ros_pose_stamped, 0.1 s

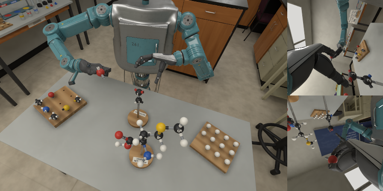R 497 -142 356, 70 51 51, -44 86 -26, 28, tips 14 25 125, 24 68 126, 7 69 126. L 436 52 324, 47 -56 -69, 26 83 -50, 96, tips 15 12 123, 24 -105 124, 6 -106 125. Base. Camera 951 66 779, -64 -3 -77, -10 99 5
right_pose: {position: {x: 0.4970, y: -0.1423, z: 0.3556}, orientation: {x: -0.223, y: 0.444, z: 0.142, w: 0.856}}
right_gripper: {position: 0.0282}
right_thumb: {thumb_x: 0.0139, thumb_y: 0.0253, thumb_z: 0.1248}
right_index: {index_x: 0.0243, index_y: 0.0679, index_z: 0.1256}
right_middle: {middle_x: 0.0067, middle_y: 0.0689, middle_z: 0.1255}
left_pose: {position: {x: 0.4356, y: 0.0523, z: 0.3235}, orientation: {x: 0.055, y: 0.916, z: -0.287, w: 0.273}}
left_gripper: {position: 0.0960}
left_thumb: {thumb_x: 0.0152, thumb_y: 0.0118, thumb_z: 0.1231}
left_index: {index_x: 0.0237, index_y: -0.1053, index_z: 0.1245}
left_middle: {middle_x: 0.0063, middle_y: -0.1056, middle_z: 0.1250}
base: {forward: 0.0000, left: 0.0000, turn_left: 0.000}

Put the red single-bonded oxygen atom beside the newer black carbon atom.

right_pose: {position: {x: 0.4757, y: -0.1092, z: 0.3385}, orientation: {x: -0.323, y: 0.419, z: 0.211, w: 0.822}}
right_gripper: {position: 0.0134}
right_thumb: {thumb_x: 0.0142, thumb_y: 0.0335, thumb_z: 0.1234}
right_index: {index_x: 0.0229, index_y: 0.0633, index_z: 0.1246}
right_middle: {middle_x: 0.0066, middle_y: 0.0650, middle_z: 0.1244}
left_pose: {position: {x: 0.4356, y: 0.0523, z: 0.3236}, orientation: {x: 0.056, y: 0.916, z: -0.287, w: 0.273}}
left_thumb: {thumb_x: 0.0156, thumb_y: 0.0117, thumb_z: 0.1228}
left_index: {index_x: 0.0236, index_y: -0.1044, index_z: 0.1245}
left_middle: {middle_x: 0.0062, middle_y: -0.1062, middle_z: 0.1247}
base: {forward: 0.0000, left: 0.0001, turn_left: 0.000}
